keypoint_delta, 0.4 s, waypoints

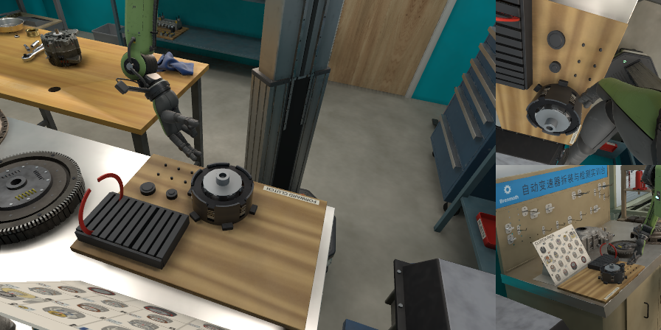R -98 469 611, 79 15 -59, -6 98 17, 96, tips 15 -12 123, 23 106 124, 6 102 126, -10 40 66. Base. Camera 617, 5 66 75, 100 -7 0

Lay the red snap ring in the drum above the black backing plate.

R497500500482517483497484490t500512501i501487501m500492500r500500500 B500500500
